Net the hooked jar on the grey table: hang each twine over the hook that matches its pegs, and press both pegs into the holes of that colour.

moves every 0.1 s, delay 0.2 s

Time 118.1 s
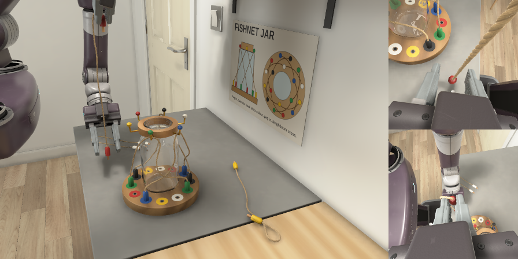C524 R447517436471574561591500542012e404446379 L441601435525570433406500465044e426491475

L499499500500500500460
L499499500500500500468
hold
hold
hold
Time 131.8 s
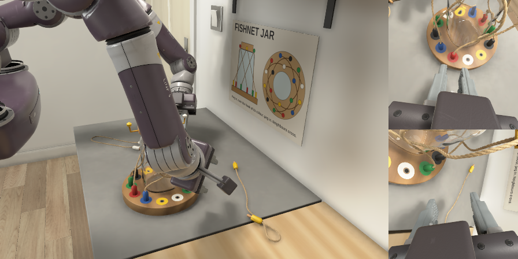C524 R507597403529564571528423558056e461497367 L486597448493572431401503513023e441507479

R513500516497487486500
R512500516497487487500
R511501517497487487500
R510501517497487486500
R510500517497487486500
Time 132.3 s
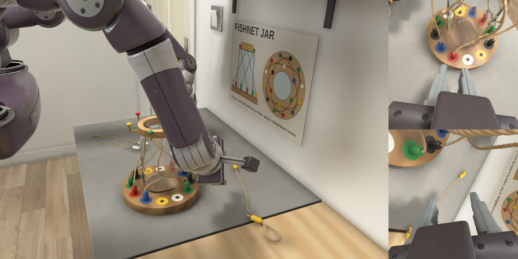C524 R515598412525561575489425565056e464503371 L486597448493572431401503513023e441507479

R509500516496487486500
R508500516496487486500
R508501516497488486500
R507501517497488487500
R507501517497487487500
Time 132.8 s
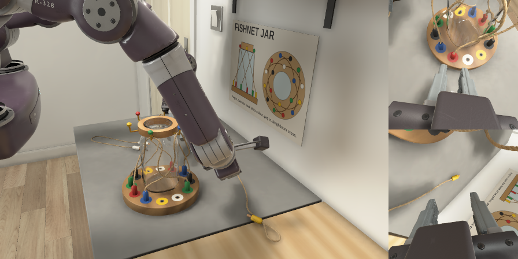C524 R521599421522560577455436562056e466508376 L486597448493572431401503513023e441507479

R506501516497487486500
R505501516497487486500
R505501516497487486500
R504501516497487486500
R503501515496488486500
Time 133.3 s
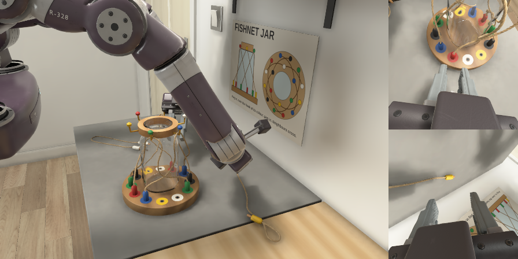C524 R524600430517559579426455550056e468513381 L486597448493572431401503513023e441507479

R503502515496488486500
R503502515497487487500
R502502515497487487500
R502502515497488486500
R501502514497488486500
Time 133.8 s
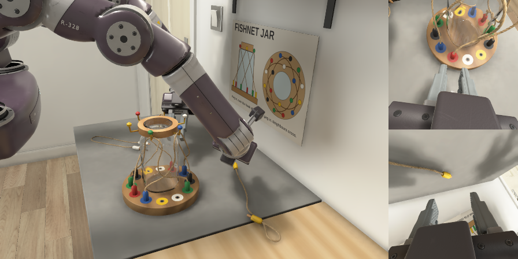C524 R526602437513560579409476534056e469518386 L486597448493572431401503513023e441507479

R500502513497488488500
R501501511497490490500
R500501508498493492500
R499500505499495494500
R498499503
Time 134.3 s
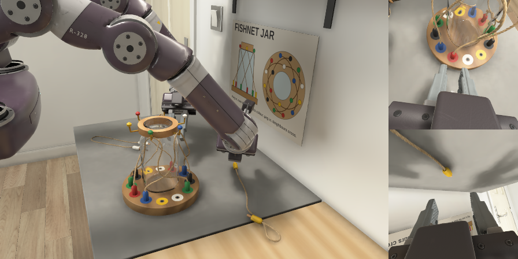C524 R527603444511561578401498515056e470522390 L486597448493572431401503513023e441507479

R499499501500499499500
R499499500
hold
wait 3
R498498500
hold
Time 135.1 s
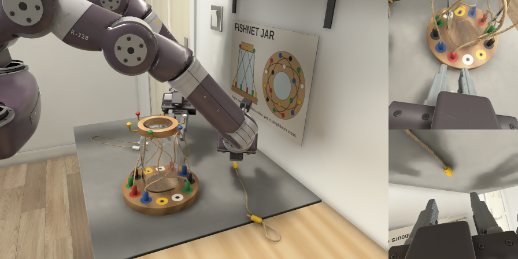C524 R527603444510561578401500513056e470522390 L486597448493572431401503513023e441507479

hold
hold
R499502501500499500472
R500507502500497500500
R501513503500494499500
R501518503500492499500
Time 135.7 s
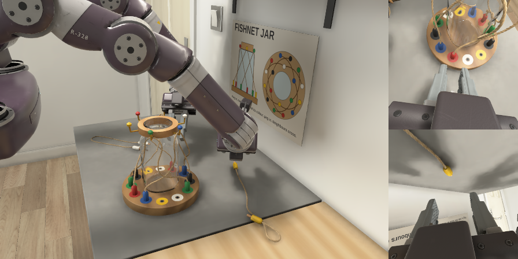C524 R527604444509561578401499512029e470524390 L485597448493572431401503513023e441507479

R500521502500492500500
R499520501500494500500
R499515501500497499500
R498509501500499499500
R498504500
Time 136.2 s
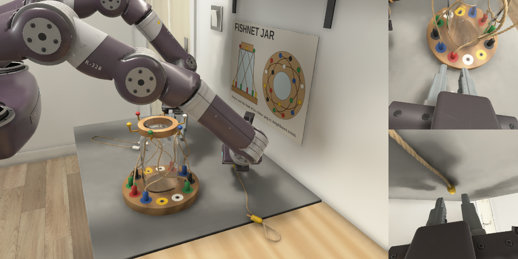C524 R528615445499562579400500499028e473539390 L486598448493572431401503513023e441507479

hold
hold
hold
R499499500500501500500
R499500500500501500472
hold
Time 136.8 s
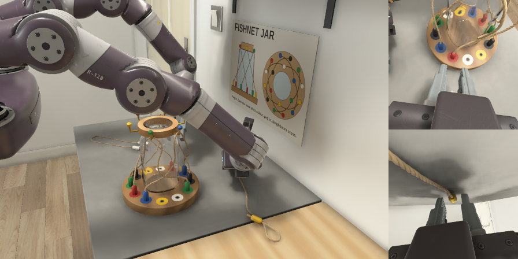C524 R528617445499562579400500499028e473540390 L486597448493572431401503513023e441507479

hold
hold
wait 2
R498492501
R497484502
R491473505
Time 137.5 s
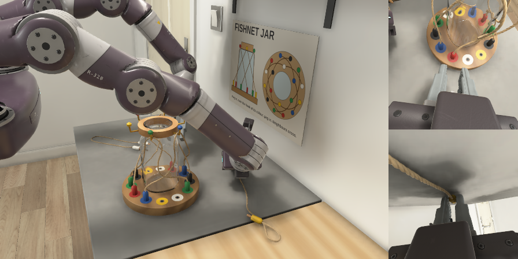C524 R528616445500561579400500500012e473539390 L486598448493572431401503513023e441507479

R484466509500500501500 L498499501
R482466510500503507500 L498499504501499500500
R482471510501505512500 L497500508501498500500
R482472510501506515500 L497500510500498501500
R481471512501508517500 L497500511500498501500
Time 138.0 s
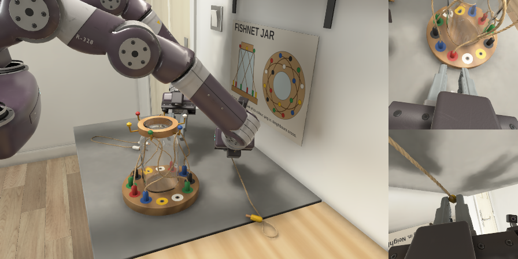C524 R521601449499561579400492505012e470521393 L485598450494573432401502512023e440506480

R478465514502509517500 L497500512501497501500
R474460516502510516500 L496500513501497501500
R473456518502510514500 L495499513501497501500
R473454519502510514500 L495499513501497501504
R475453519502511514500 L496499513501497501500
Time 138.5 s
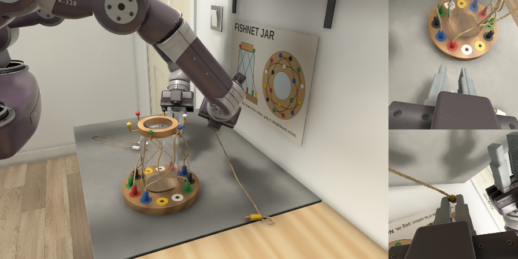C524 R509580458497558582411462524012e463501396 L484598457496573432400500506024e439506484

R477453519503512514500 L496499513501497501504
R479453518504512513500 L495498514501497501500
R480453517504513513500 L494498513501497501505
R482456516504513513500 L494498512501497501500
R483459514504513513500 L494497512501497500504
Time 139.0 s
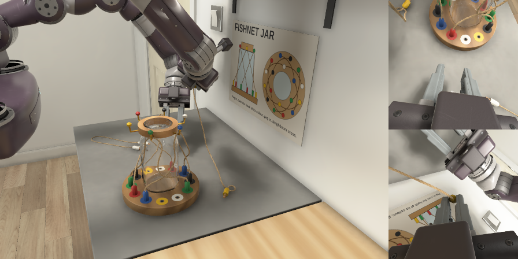C524 R499557466503554584428443539012e448481398 L482598464498574433400498501036e437504489

R485464512503513514500 L495497510501497500500
R487469509503512514500 L495497509501498501505
R488474506503512514500 L495497509501498501500
R489477505502512514500 L496496508501498500504
R490481503502512514500 L495496506500498500500
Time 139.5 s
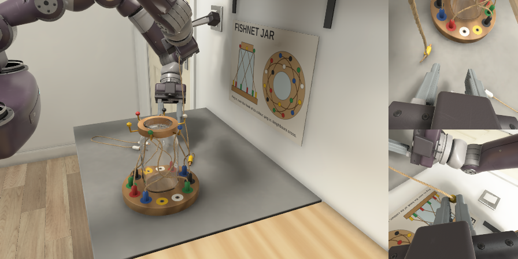C524 R491540472510550586456425549012e436469397 L479597470500575434400497496045e435502492

R491484501502512514500 L495496505500498500505
R493488499501512514500 L496496505500498500500
R495491498501512513500 L497496505501498500505
R496494497501512513500 L497496504
R496496495500512514500 L497496504500499500505
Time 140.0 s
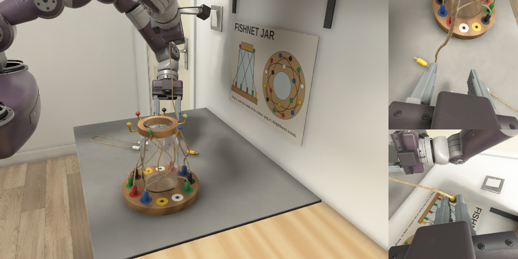C524 R487532473518552584492416554012e429462395 L477595473503576435400497492059e433499494

R497499493499512514500 L497496503500498500500
R498501492499513513500 L497496503500498499505
R499503491500513513500 L498496502
R500505490500513513500 L498496502500499499506
R501506489499514512500 L499497501
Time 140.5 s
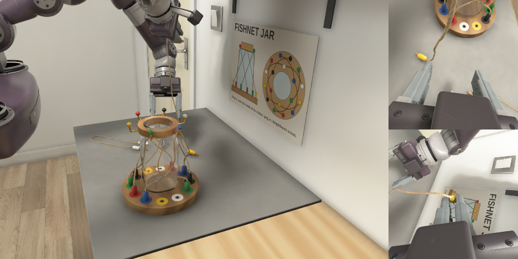C524 R487532469523557579523418553012e425459394 L476593475505575435401498489069e432497495

R502507489498514512500 L500497501501499499503
R502509488498514512500 L500497501501499499500
R503510487499514512500 L500497500500499499500
R503510486499514512500 L501498500500499499500
R504510485499515511500 L502498500500499498500
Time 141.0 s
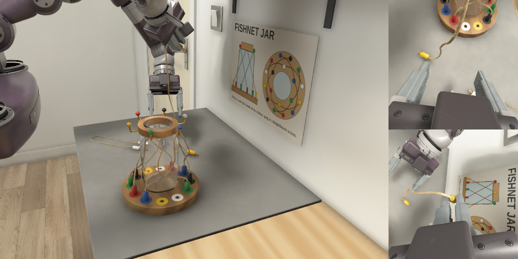C524 R488537464528565571554428544012e425457393 L476592476508576435401499487078e431495495

R505509485499515511500 L503498500500499498500
R505508486499515511500 L504499500500499498500
R505508486499515511500 L505500500500499498500
R505506487500516510500 L506500499500498498500
R505503488501516510500 L507501499500498498500
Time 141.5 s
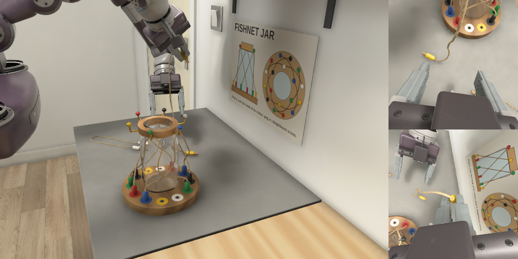C524 R491542456532572561578443526012e426456393 L479592476511575435401503486078e431495495

R505499490502515510500 L507503499500499498500
R505494493503514510500 L509505499499499498500
R503490496504514511500 L510506498499498497500
R501484500505512511500 L509507498499498498500
R499479502506511510500 L508508498499498499500
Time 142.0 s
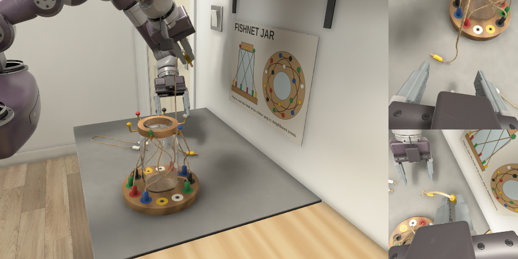C524 R495541452534577555591460500012e427453393 L484594476516574435402506483078e433499495

R497478502506509510500 L506508498
R494478502505507509500 L504507497499499499500
R491474502506507511500 L502508496498498500500
R488470501506508513500 L501510495498498502500
R487470499505507514500 L498510494498498503500
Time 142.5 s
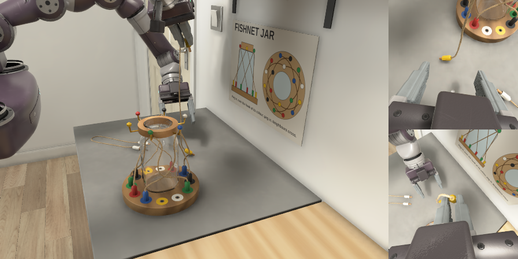C524 R493529453529577557596478481012e423450390 L487599474518572434402506480078e435504496

R487473498504506514500 L496508494498498503500
R489480497503505511500 L496505496498499502500
R492489497501503506500 L497503497499500501500
R496494498500501503500 L498501499500500501500
L498500499
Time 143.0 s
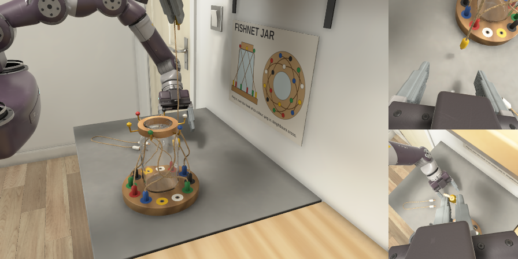C524 R487517451519579559595499469012e418448387 L486603472516571431403501478078e436509495

hold
hold
hold
hold
hold
